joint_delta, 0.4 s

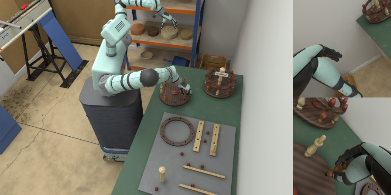R joints 128 50 -119 115 89 -71 133, 524 -115 954, 0 0 -100, 97 -26 0, 12, tips 13 26 104, 20 50 105, 5 51 105. L joints 62 127 -30 123 131 -74 52, 401 371 1147, 0 0 -100, -100 0 0, 81, tips 13 10 103, 18 -89 104, 3 -90 105. Torso joints 206. Base. Camera 452 -1070 2014, -12 65 -75, 99 10 -8

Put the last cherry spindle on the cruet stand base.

R487493498499484502513488t500511496i499495498m500494498 B500500500
